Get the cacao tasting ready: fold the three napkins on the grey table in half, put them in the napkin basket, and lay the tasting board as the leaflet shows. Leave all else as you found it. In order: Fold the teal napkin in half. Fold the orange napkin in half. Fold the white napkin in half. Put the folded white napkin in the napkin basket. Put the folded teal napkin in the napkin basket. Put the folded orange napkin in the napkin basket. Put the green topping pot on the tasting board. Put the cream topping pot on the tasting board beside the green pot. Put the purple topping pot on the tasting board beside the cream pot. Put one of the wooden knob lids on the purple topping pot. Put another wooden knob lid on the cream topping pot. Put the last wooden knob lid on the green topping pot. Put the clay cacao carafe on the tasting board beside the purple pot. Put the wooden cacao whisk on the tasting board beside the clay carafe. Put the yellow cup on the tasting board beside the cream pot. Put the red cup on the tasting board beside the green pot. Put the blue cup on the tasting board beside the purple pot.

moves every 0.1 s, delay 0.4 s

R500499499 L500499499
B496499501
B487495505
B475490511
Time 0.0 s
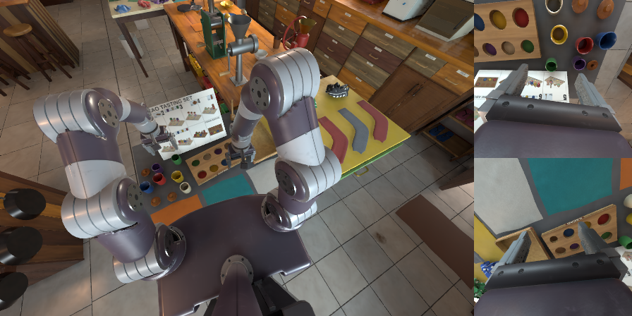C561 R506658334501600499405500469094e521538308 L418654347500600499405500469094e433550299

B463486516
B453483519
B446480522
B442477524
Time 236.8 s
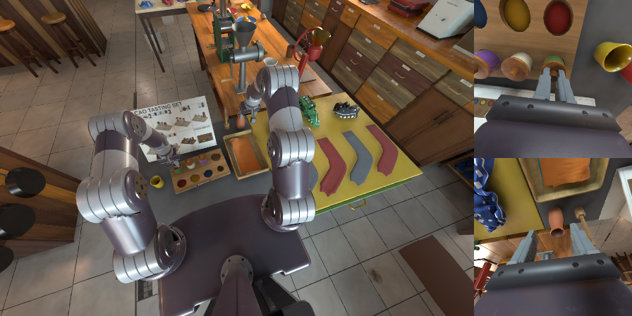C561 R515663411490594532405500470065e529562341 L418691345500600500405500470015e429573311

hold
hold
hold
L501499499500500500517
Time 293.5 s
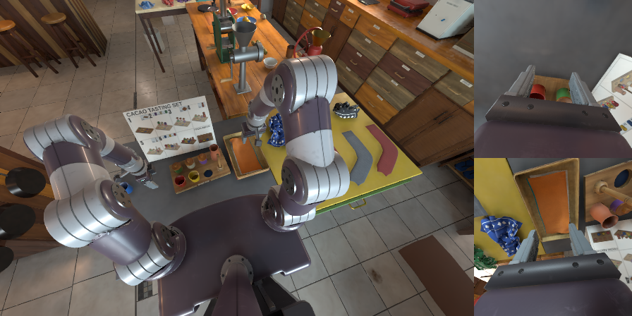C561 R518653362495599514405500470060e531542311 L394683320501600500461500592068e413564295

L458498495
L459499495
L464502495
L470507496
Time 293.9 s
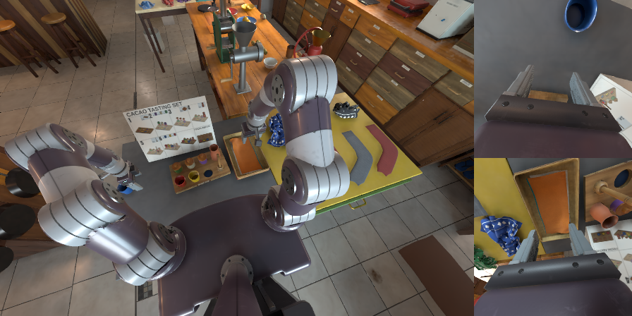C561 R518653362495599514405500470060e531542311 L376683318501600500461501592071e403567292

L477511497
L482513498
L487511498
L492508498
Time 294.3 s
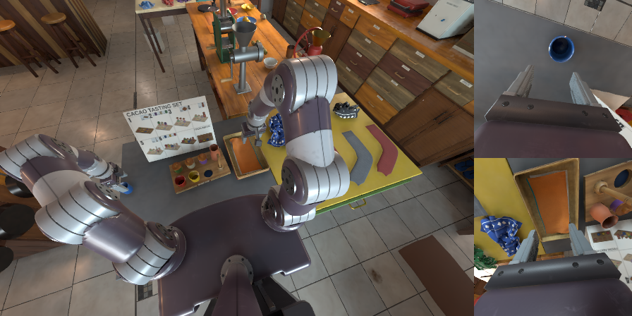C561 R518653362496599514405500470060e531542312 L359685316501600500461501592071e395573289

L497503499
L500500500
hold
hold
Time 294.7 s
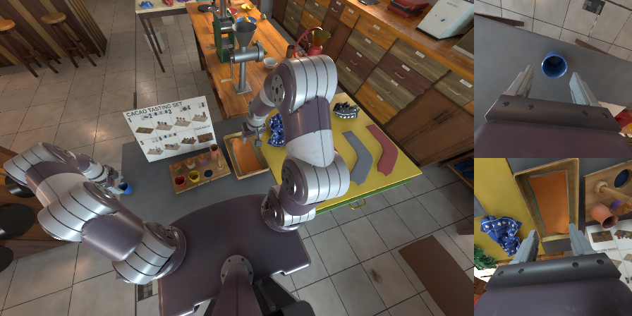C561 R518653362496599514405500470060e531542311 L354689315501600500461501592071e392579289

hold
hold
L502498499
hold
hold
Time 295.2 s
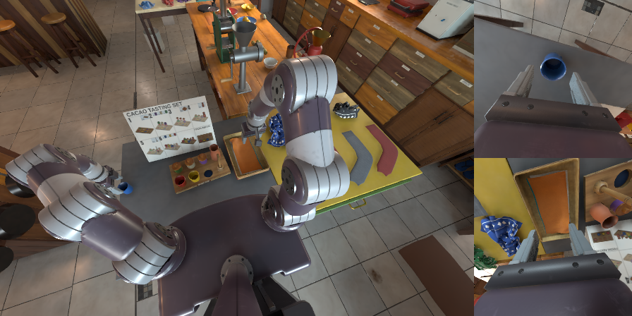C561 R518653362496599514405500470060e531542311 L354690316500600500461500592071e391580289

hold
L501503500
L501508499
L501512499
L500515499501499501495
L500517499
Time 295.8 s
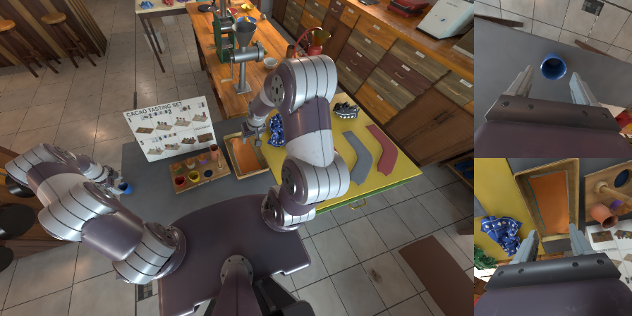C561 R518653362496599514405500470060e531542312 L354690316500600500461500592071e391580289

L501516499
L501512499500500500500
L501507500
hold
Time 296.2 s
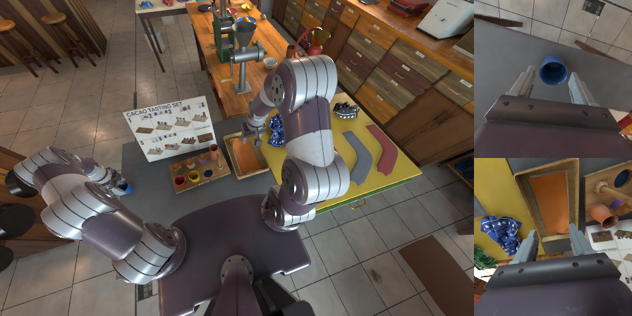C561 R518653362496599514405500470060e531542311 L354697315500600500460500592066e390585290

hold
L501499499
L501499499
L501499499500500500495
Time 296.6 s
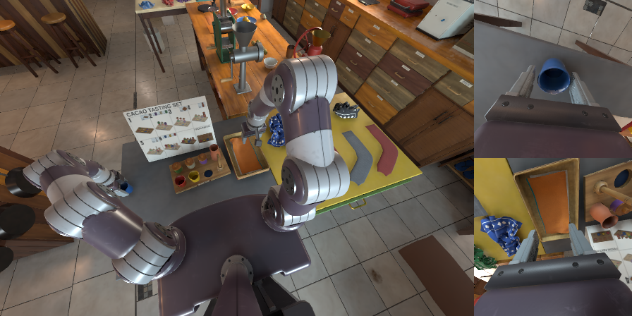C561 R518653362496599514405500470060e531542311 L354701315500600500460500592066e389589290

hold
L501499500500500500495
hold
L501499499500500500495
hold
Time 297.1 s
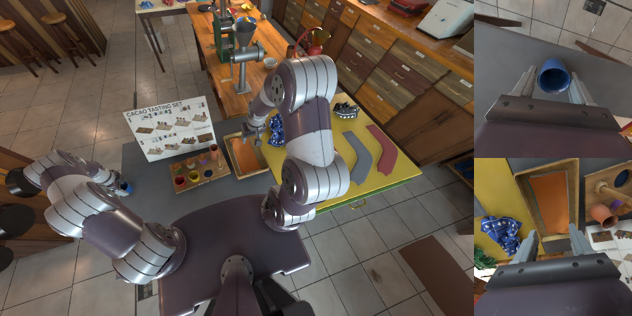C561 R518653362496599514405500470060e531542311 L354701315500600500460500592061e389589290

hold
hold
L501492499500500500495
L501484499
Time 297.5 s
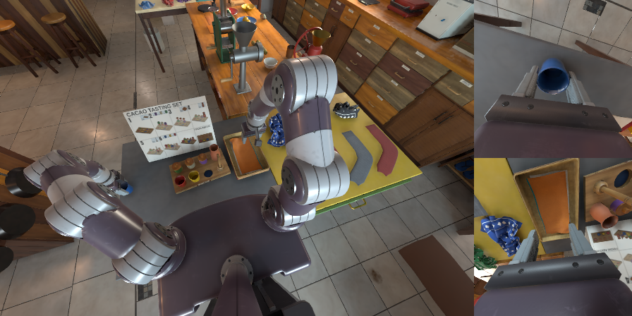C561 R518653362496599514405500470060e531542311 L354701315500600500460500592055e389589290

L504477500
L508474500
L513474502
L519476503500501500500
L524482503
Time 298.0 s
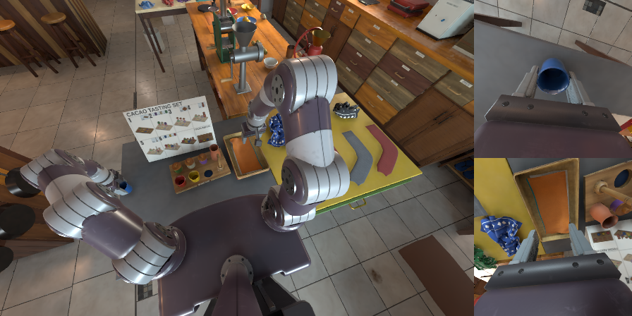C561 R518653362496599514405500470060e531542311 L355696315500600500460500592054e391584290

L527488503
L529492504
L530493505
L530494504
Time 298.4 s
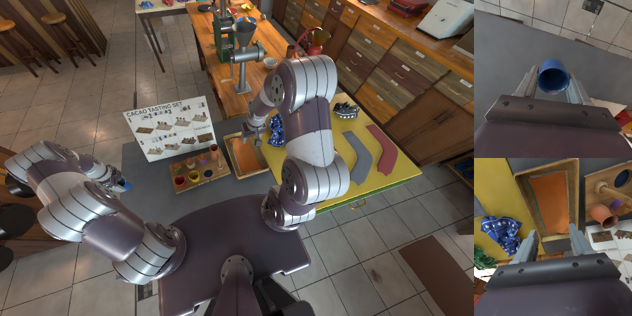C561 R518653362496599514405500470060e531542311 L360687317499600500461499592054e396574290

L530494504
L530494504
L530493505
L530494504
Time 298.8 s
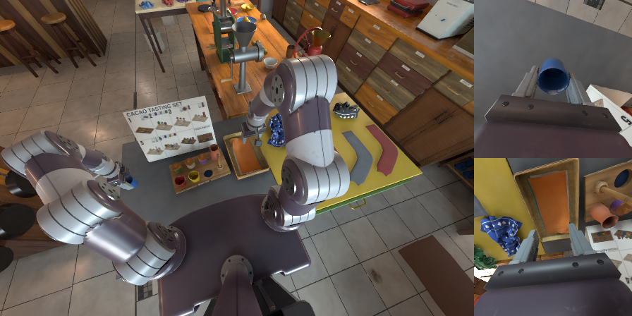C561 R518653362496599514405500470060e531542311 L372684319499600500461500592054e403568292

L530494504
L530494504
L530494504
L529495505
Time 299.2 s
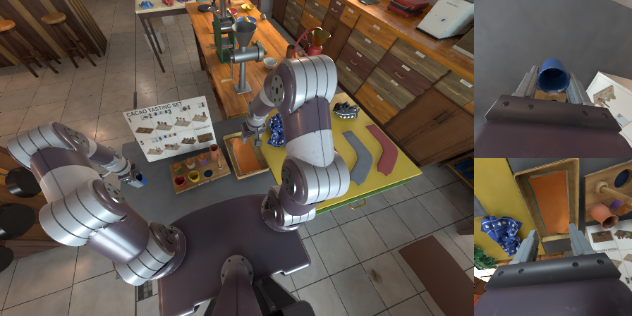C561 R518653362496599514405500470060e531542311 L385682321499600500461500592054e410564294

L529496505
L530498505
L530499506
L530499506
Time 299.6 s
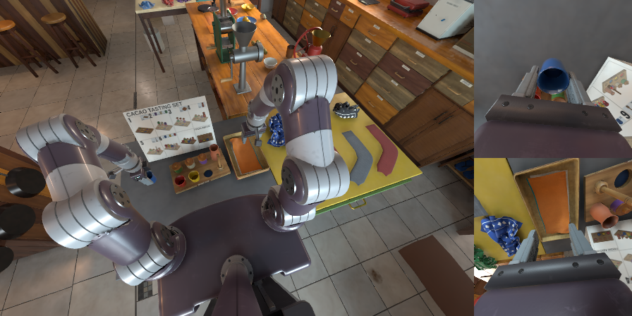C561 R518653362496599514405500470060e531542311 L397680323499600500461500592054e417561296

L530499505
L530499505
L529499506
L529499506
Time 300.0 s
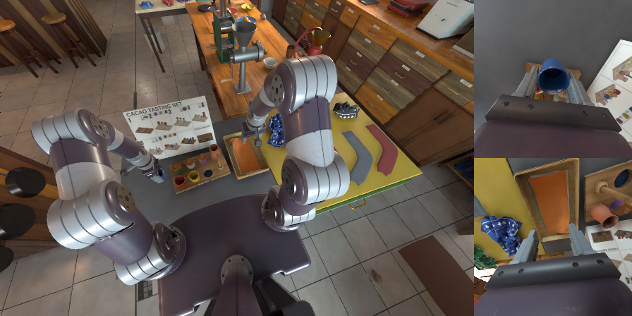C561 R518653362496599514405500470060e531542311 L409679326499600500461500592054e425559298

L530499506
L530499505
L530500505
L530500506
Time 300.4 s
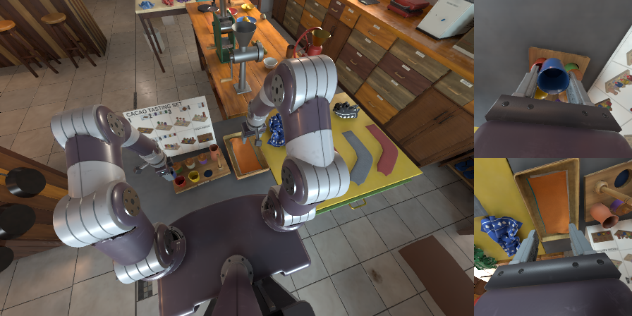C561 R518653362496599514405500470060e531542311 L422679329499600500461500592054e433559300

L530499506
L529499506
L529500506
L529500507
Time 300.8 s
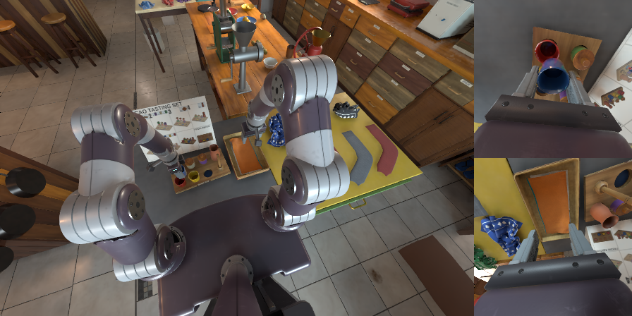C561 R518653362496599514405500470060e531542311 L434679331499600500461500592054e441559302

L529500508
L529501507
L527503506
L522510506501500499500
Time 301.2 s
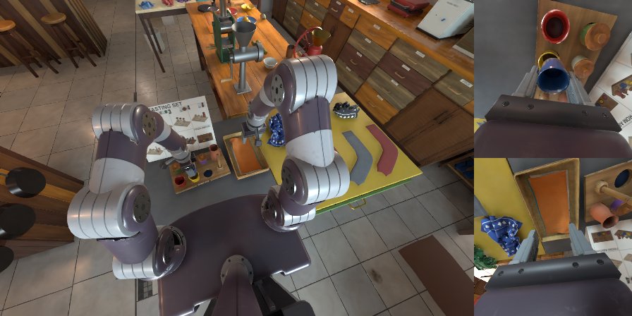C561 R518653362496599514405500470060e531542311 L447679334499600500461500592054e449560304

L515518504
L508521502
L502520500
L500516499
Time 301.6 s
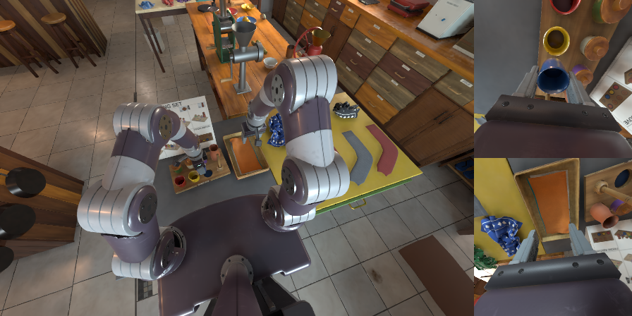C561 R518653362496599514405500470060e530542311 L458681338499600500461500592054e456562306

L499511499
L499505499
L500501499
L500499499
